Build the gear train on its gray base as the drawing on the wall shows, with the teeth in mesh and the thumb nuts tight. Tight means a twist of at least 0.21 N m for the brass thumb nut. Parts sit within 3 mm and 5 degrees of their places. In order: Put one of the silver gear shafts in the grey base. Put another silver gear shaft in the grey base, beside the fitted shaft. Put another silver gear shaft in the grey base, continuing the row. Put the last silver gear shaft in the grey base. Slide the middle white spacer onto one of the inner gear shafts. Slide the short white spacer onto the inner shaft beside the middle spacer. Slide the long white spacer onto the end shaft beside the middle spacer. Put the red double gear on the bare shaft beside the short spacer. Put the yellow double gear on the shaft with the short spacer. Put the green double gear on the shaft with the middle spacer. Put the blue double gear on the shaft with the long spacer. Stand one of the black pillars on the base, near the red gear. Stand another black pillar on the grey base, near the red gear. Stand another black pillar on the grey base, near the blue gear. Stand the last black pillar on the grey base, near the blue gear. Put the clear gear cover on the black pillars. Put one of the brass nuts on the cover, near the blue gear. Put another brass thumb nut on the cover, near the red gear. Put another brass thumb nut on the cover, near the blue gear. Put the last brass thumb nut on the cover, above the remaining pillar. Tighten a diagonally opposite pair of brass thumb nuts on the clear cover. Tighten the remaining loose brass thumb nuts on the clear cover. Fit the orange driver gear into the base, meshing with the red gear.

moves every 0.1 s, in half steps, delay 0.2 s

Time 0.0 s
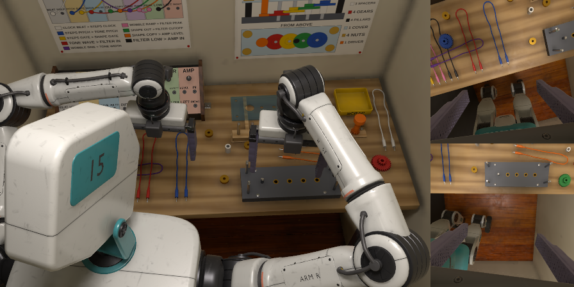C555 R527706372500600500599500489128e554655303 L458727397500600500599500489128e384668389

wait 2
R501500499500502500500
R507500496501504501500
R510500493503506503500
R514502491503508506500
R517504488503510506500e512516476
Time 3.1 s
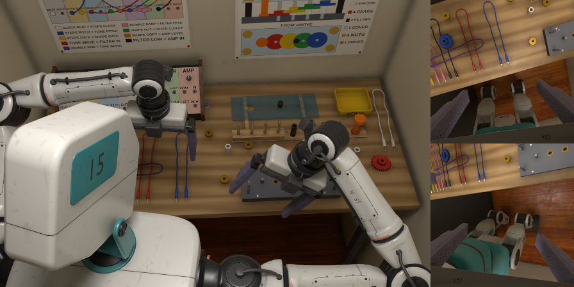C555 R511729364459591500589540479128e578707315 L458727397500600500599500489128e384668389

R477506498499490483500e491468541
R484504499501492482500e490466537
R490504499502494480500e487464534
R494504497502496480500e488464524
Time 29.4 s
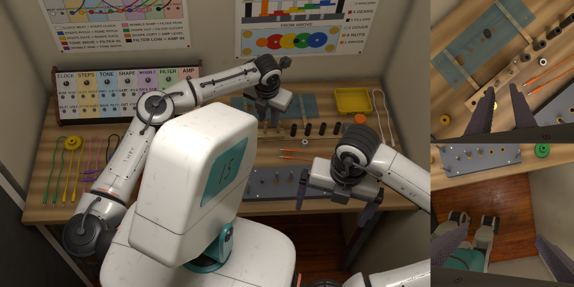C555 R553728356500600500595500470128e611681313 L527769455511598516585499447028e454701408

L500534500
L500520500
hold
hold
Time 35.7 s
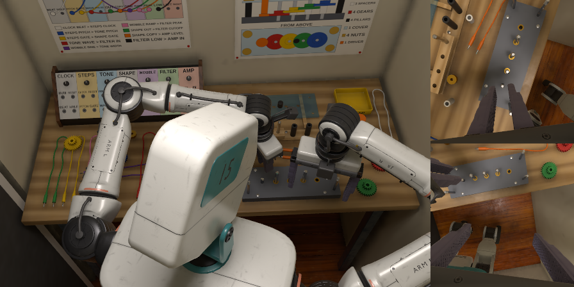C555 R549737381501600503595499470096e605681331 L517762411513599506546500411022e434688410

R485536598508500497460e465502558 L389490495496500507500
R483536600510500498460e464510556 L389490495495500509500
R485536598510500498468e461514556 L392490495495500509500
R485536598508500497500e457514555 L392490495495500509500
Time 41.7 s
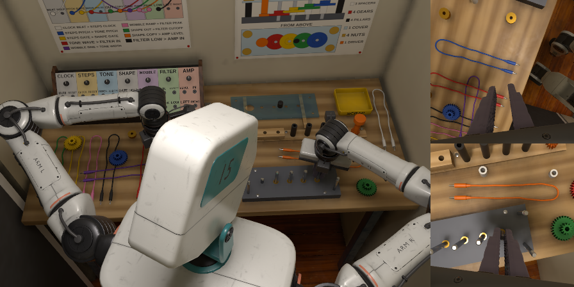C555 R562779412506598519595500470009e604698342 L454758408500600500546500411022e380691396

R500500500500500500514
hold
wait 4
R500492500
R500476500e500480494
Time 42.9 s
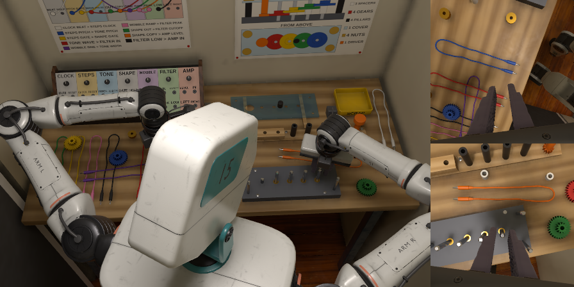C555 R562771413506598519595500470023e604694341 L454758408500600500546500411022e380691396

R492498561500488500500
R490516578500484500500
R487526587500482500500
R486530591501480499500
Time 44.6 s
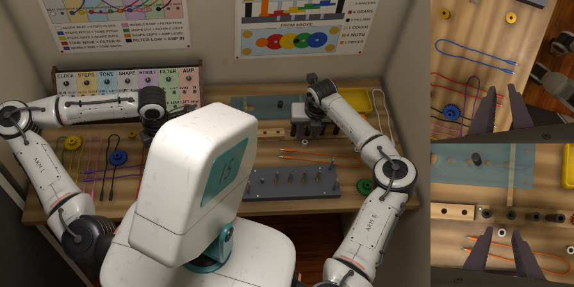C555 R558782447501598520600500495037e583706364 L454758408500600500546500411022e380691396

R500534500
R501520501
R500508500
R500502500
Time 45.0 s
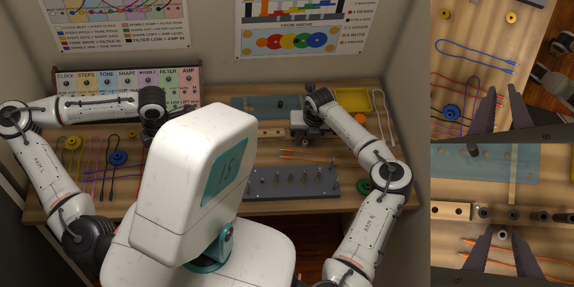C555 R558790448501598521600500495037e583710365 L454758408500600500546500411022e380691396

R500500500
R500500500500500500464
hold
hold
hold
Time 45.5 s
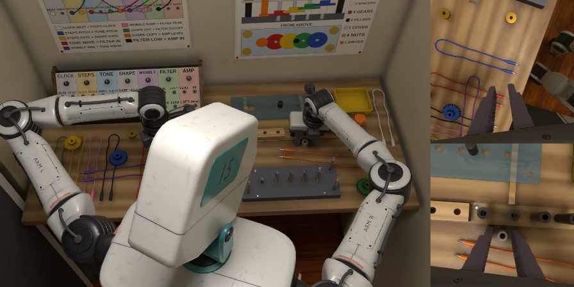C555 R558790448501598521600500495035e583710365 L454758408500600500546500411022e380691396

hold
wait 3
R501484499
R500466497
R498450487
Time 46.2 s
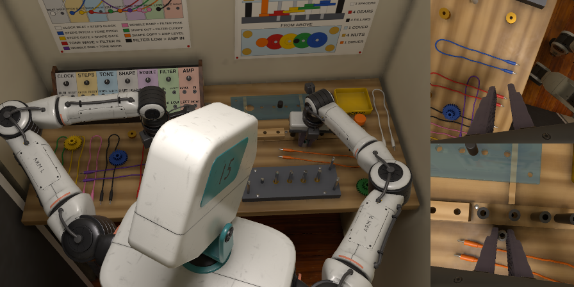C555 R558790447501598520600500495016e583709364 L454758408500600500546500411022e380691396

R495442476e518456484
R494442459e528458476
R491448445e536462465
R489454432e538468462
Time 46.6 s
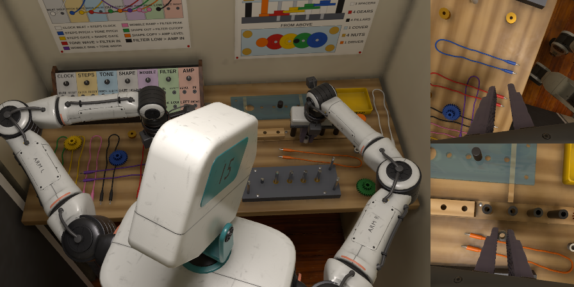C555 R557778444501598521600500495016e588701360 L454758408500600500546500411022e380691396

R489460421e540472458
R487464414e539472452
R487474411
R491488425
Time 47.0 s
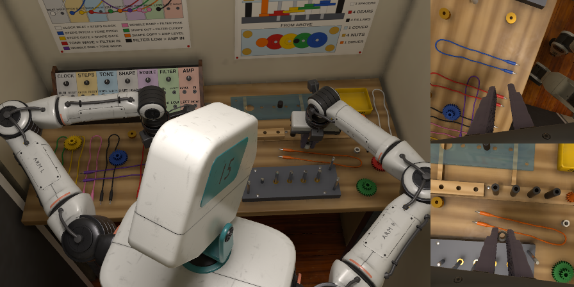C555 R554768428501598522600500495016e597694350 L454758408500600500546500411022e380691396

R493504444
R495516465
R498520484
R498514496
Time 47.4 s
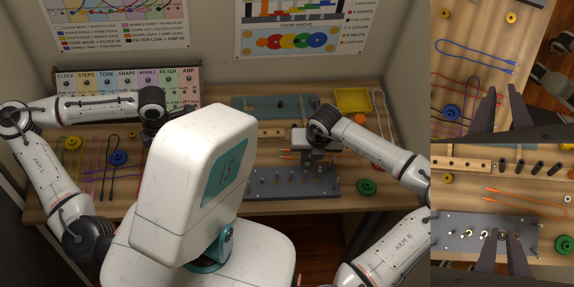C555 R552767413501598521600500495016e602693343 L454758408500600500546500411022e380692396

hold
hold
hold
R500508500
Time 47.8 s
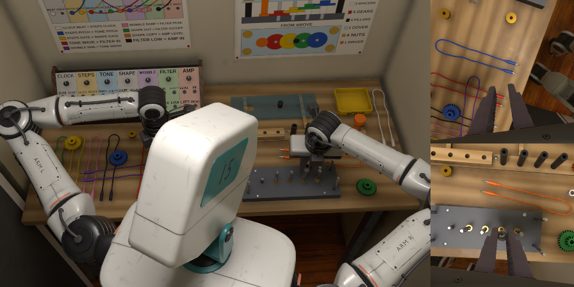C555 R552769412501598521600500495016e602694343 L454758408500600500546500411022e380691396

R500518500
R500526500
R500532500
R500546500
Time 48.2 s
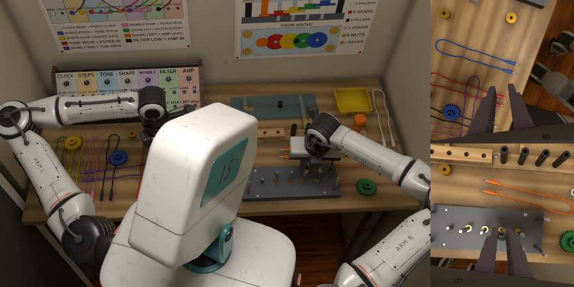C555 R552773412501598520600500495016e602695344 L454758408500600500546500411022e380691396

R499556499
R500546500
R500528500
R501514499
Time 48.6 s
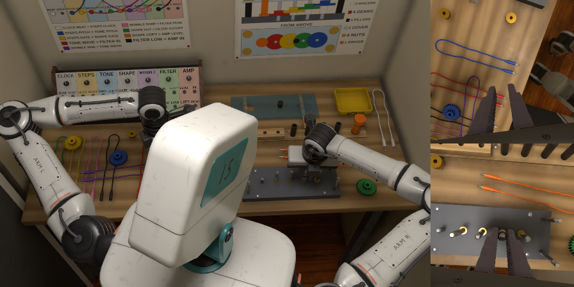C555 R552783412501598520600500495016e602700345 L454758408500600500546500411022e380691396

hold
R500500500
hold
R500500500499500499511
hold
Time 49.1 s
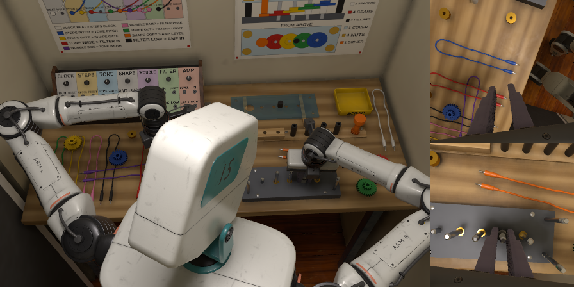C555 R552785412501598521600500495016e602701345 L454758408500600500546500411022e380691396

hold
hold
hold
hold
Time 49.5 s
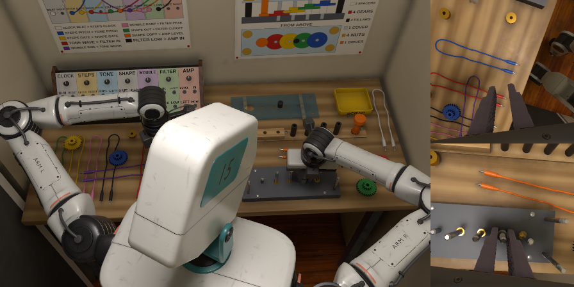C555 R552785412501598520600500495027e602701346 L454758408500600500546500411022e380691396

R500496500
R500482500e501484496
R500462500
R500438500
R501424501
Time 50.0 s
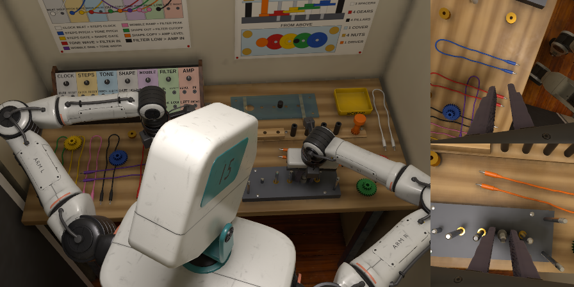C555 R552782412501598520600500495027e602698345 L454758408500600500546500411022e380691396

R514434508499504501500
R532454519496510502509
R555474535492518500500
R574490547492522500500
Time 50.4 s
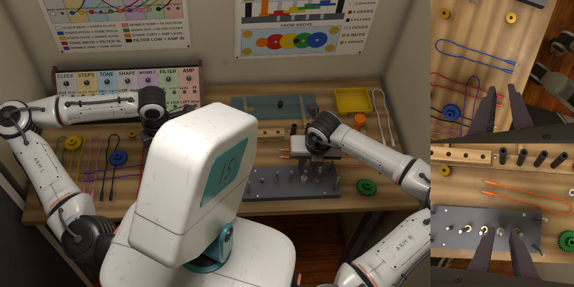C555 R554767413501598520600500493027e602693343 L454758408500600500546500411022e380691396

R584504551490524502500
R587512551490526502500
R582516553490528502500
R582518553490528502500
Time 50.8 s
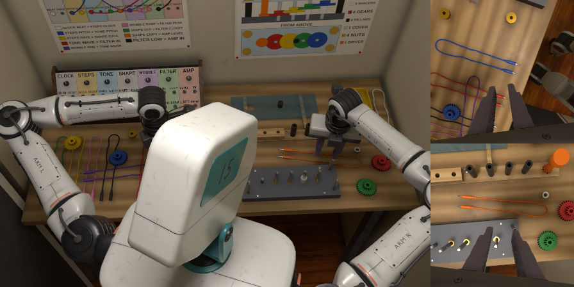C555 R571766423502599512597501476036e599695348 L454758408500600500546500411022e380691396

R577522547493524502500
R569528543494522500500
R558538538494520500500
R546546532494516500500
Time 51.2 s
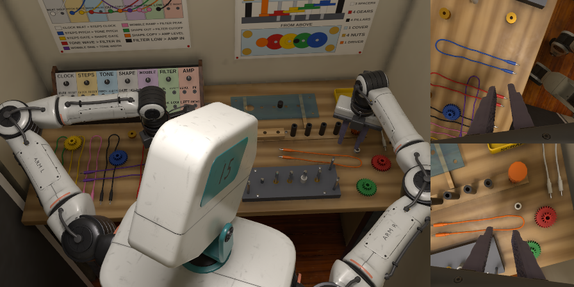C555 R589770434501600504590501457036e591701358 L454758408500600500546500411022e380691396

R529542522497512500500
R513534509500508500500
R504520504
R502508504
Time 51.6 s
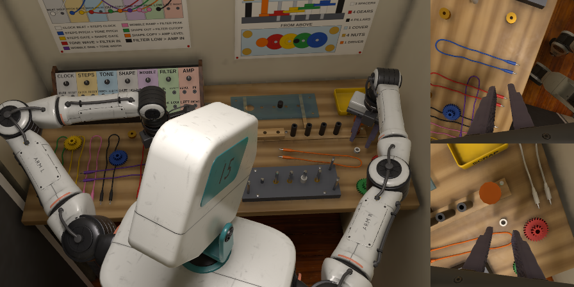C555 R597779439499600499585501447036e579709367 L454758408500600500546500411022e380691396

R500502503500500497500
hold
hold
R503506503503500497500
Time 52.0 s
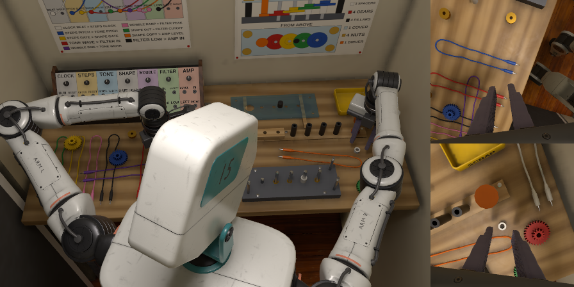C555 R597781440500600500584500446036e579710367 L454758408500600500546500411022e380691396

R503514503507500496500
R503528503511500494500
R502542504512500493500
R500542503510500495500
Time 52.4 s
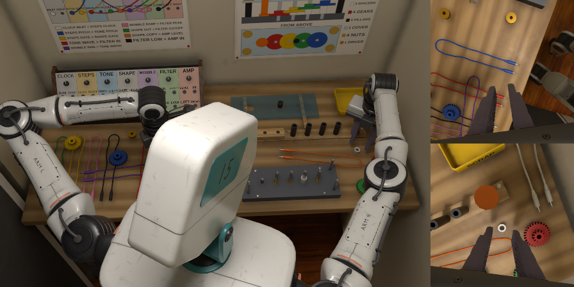C555 R598783440503600503584499446036e585709363 L454758408500600500546500411022e380691396

R500530503
R499516501
hold
hold
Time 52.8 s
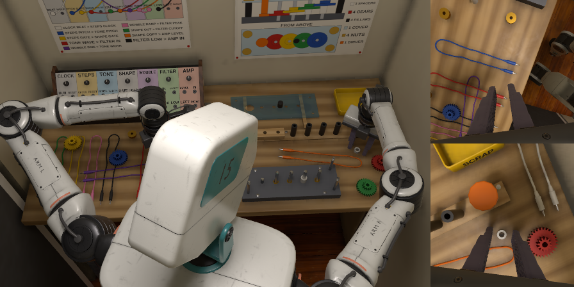C555 R598791441506599509584500446036e588712361 L454758408500600500546500411022e380691396

R501500499500500500464
hold
hold
hold
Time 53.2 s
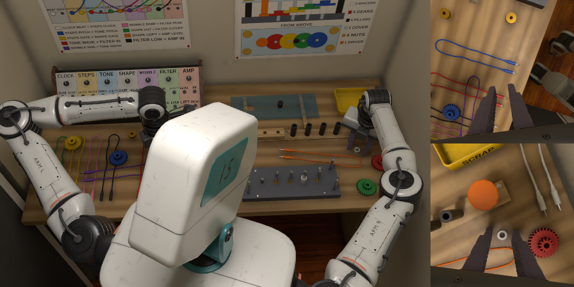C555 R598791440506599509584500446026e588712361 L454758408500600500546500411022e380691396

hold
hold
R499480501
R497458500500502500500
R491436495500506500500e507458496
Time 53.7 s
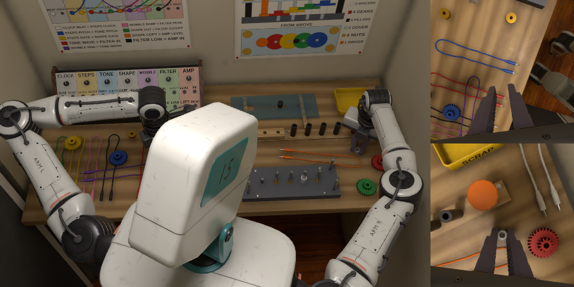C555 R598790441506599509584500446017e588711361 L454758408500600500546500411022e380691396

R484424491499506501500
R471428484499506501500
R458440477500508500500
R448454471500508500500
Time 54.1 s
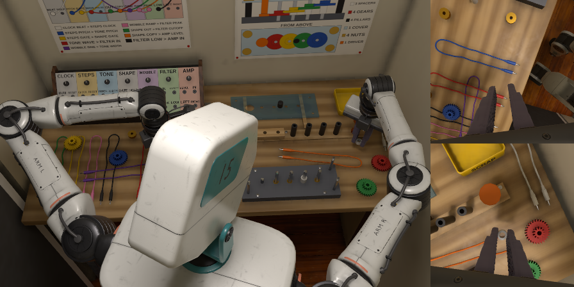C555 R594774439506599509582500443017e591701358 L454758408500600500546500411022e380691396

R437468465499508501500
R427482461499510501500
R419492457499510501500
R414500455499510501500
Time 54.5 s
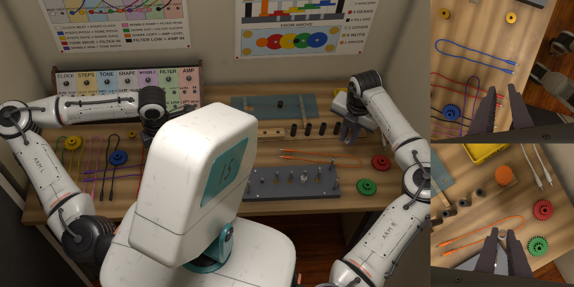C555 R580767431507599509578500437017e595695353 L454758408500600500546500411022e380691396

R409508451499512501500
R406512451499512501500e492484503
R408512452499510501500
R414512455499508501500
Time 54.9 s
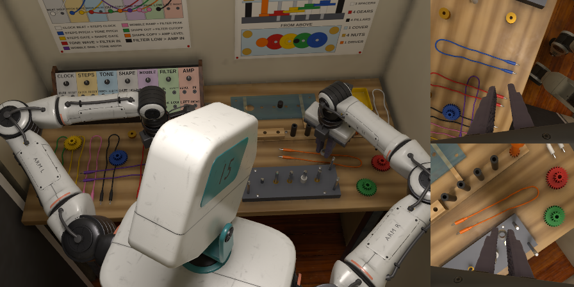C555 R560768421508599508572500430017e594691352 L454758408500600500546500411022e380691396

R425510460499508501500
R447508472
R467504483499502501500
R486502492
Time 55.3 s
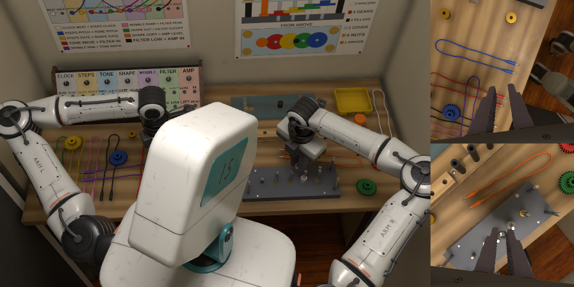C555 R544770412508599507568500427017e591690355 L454758408500600500546500411022e380691396

hold
R500502500
hold
hold
R499508501
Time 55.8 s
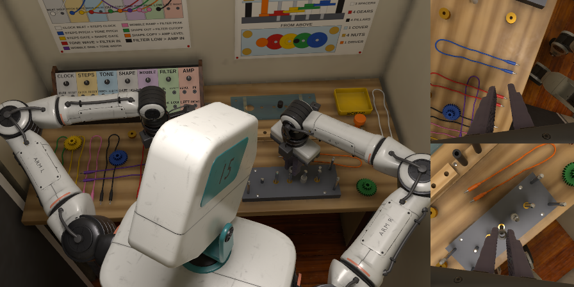C555 R542770411508599507568500426017e590690355 L454758408500600500546500411022e380691396

R499516501
R500524500
R500532500
R500546500
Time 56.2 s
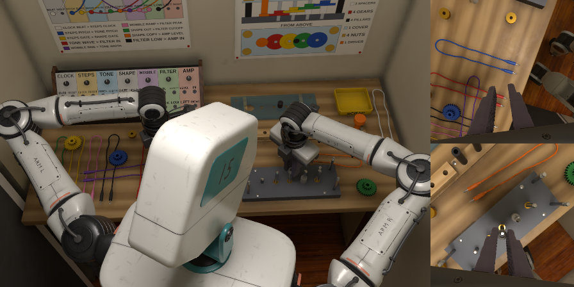C555 R542774411508599507568500426017e590691356 L454758408500600500546500411022e380691396

R500556500
R500546500
R500530500
R500514500
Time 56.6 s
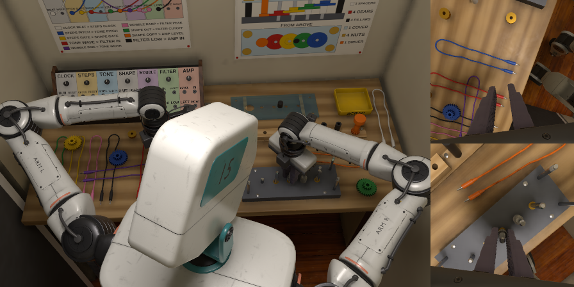C555 R542784411508599507568500426017e590697358 L454758408500600500546500411022e380691396

hold
hold
R500500500500500500511
hold
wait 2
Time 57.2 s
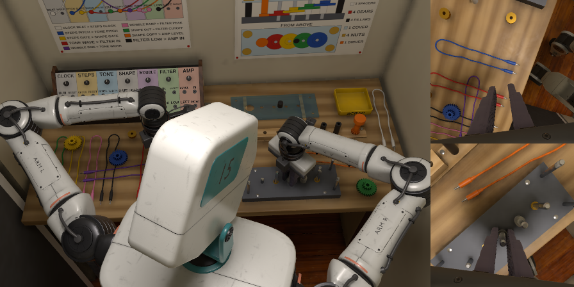C555 R542786411508599507568500426017e590697358 L454758408500600500546500411022e380691396

hold
hold
R500488500e499488499
R500468500e500478494
R500446500e500470492
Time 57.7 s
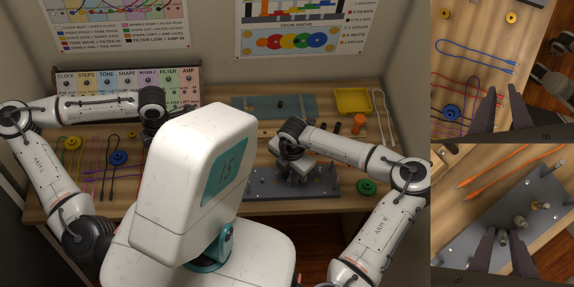C555 R542786411508599507568500426028e590696358 L454758408500600500546500411022e380691396

R500426500
R490430507500496500500
R470454521500486500500
R450482536501476499509
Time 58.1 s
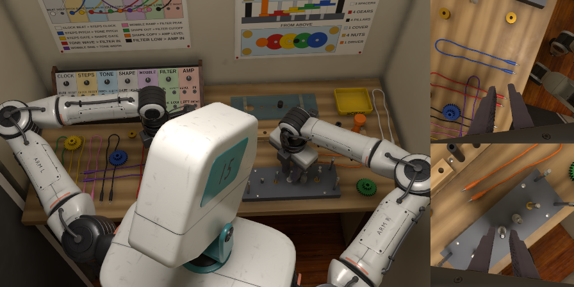C555 R542772411508599507568500427028e589690356 L454758408500600500546500411022e380691396

R435504549503470497500
R428514553504466496500
R430516552506464497500
R432516549504464498500
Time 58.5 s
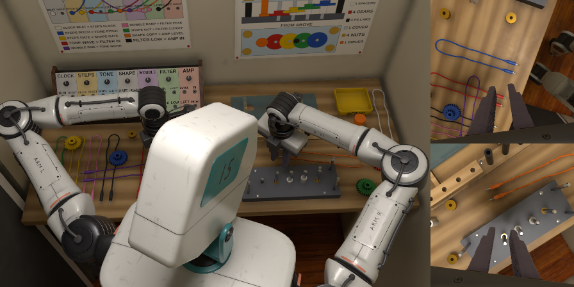C555 R530769420508599510581500441028e577691365 L454758408500600500546500411022e380691396

R434516547506466500500
R432516549507466498500
R431516550507464498500
R431518550506466500500
